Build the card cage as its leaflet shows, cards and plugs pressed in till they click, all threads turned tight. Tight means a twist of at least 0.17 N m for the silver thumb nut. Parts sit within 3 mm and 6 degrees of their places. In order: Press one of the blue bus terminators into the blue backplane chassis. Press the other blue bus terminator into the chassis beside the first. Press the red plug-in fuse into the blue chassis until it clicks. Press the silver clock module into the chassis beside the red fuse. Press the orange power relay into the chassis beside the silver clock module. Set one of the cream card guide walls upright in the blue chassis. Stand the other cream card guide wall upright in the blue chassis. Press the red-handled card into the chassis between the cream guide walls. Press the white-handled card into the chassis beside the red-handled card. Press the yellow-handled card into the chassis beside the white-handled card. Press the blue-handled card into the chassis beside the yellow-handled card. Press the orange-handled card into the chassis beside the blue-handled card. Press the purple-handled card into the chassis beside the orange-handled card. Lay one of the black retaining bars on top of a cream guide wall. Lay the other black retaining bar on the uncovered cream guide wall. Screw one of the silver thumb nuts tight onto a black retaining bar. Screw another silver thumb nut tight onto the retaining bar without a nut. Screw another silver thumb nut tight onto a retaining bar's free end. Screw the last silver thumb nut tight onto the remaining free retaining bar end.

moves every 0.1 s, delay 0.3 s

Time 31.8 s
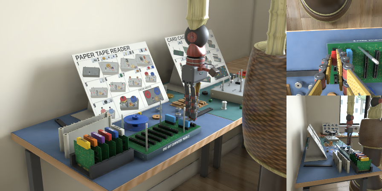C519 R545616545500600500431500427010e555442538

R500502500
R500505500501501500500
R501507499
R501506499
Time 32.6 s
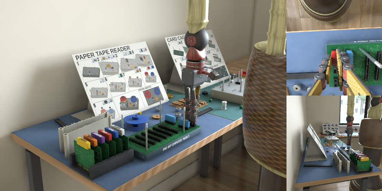C519 R544619545500600500431500428010e554446539

R501514499
R501513499
R501514499e525519486
R501513500e528518484
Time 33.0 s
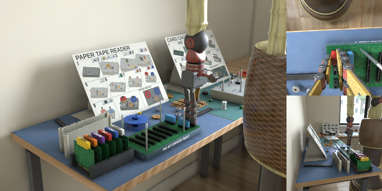C519 R544621545500600501431501428011e551447540

R501509499
R501504499
Re530508483
R502503499e530509483
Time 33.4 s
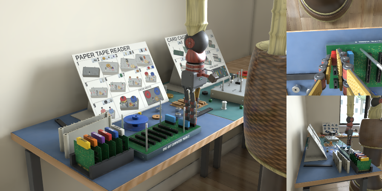C519 R544621545500600501431501428010e550447541

Re530509483
Re530509483
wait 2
R501501499
R501498499
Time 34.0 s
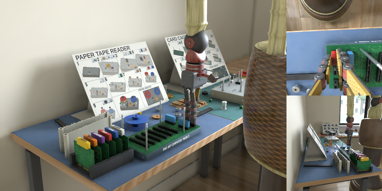C519 R544621545500600501431501428010e550447540

hold
hold
hold
R501499499500500501510
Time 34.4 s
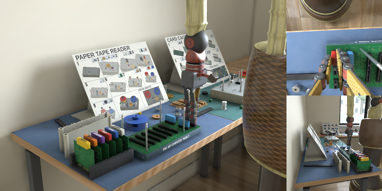C519 R544621545500600501431501428010e550447540

R501499499500500501508
hold
hold
R500499500500500500500
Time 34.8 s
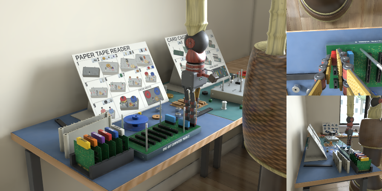C519 R544621545499600501431500428010e551447540

hold
R502496500
R502488499
R502479502500500500509
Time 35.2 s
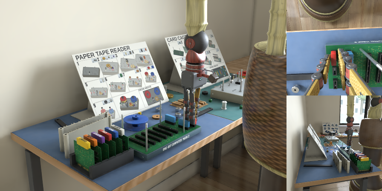C519 R544621545500600501431501428019e551447540

R502475514
R504477529
R505487543
R506496552
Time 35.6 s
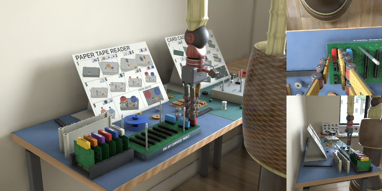C519 R544614547500600501431500428019e553441541

R507503555500500500500
R508504555
R509503554
R508500555
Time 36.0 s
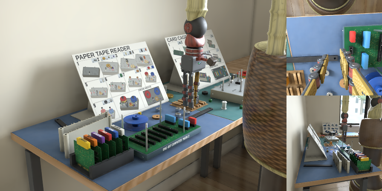C519 R546611567499600500431500428028e559438556

R506498556
R506496557
R506494556
R506492556
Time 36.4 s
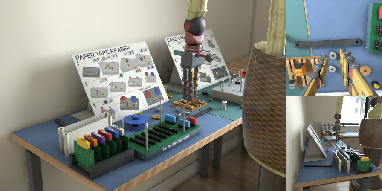C519 R548612590499600500431499428028e566441569

R506492555
R506493554
R506498551
R505504544500499499500
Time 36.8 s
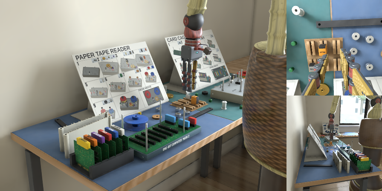C519 R550610611499600500431499428028e572443575

R503512527
R501517510501500500500
R501512499
R501503498
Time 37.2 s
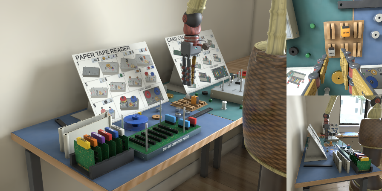C519 R552612632500600499432499427028e577452585

hold
hold
R501508500
R501517499
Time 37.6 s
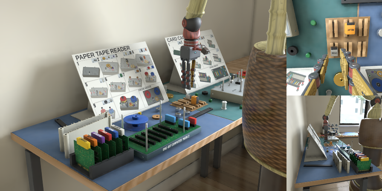C519 R552616632500600500431500427028e577454586

R501520498
R500517500
R501515499
R502512498
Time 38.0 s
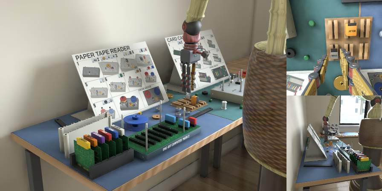C519 R552622632500600500431500427028e576459588

R502506499
R501501500
hold
hold
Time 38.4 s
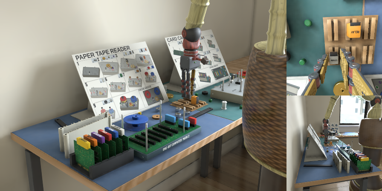C519 R552627632500600500431500427028e575464589

R501498500500501500472
hold
hold
hold
hold
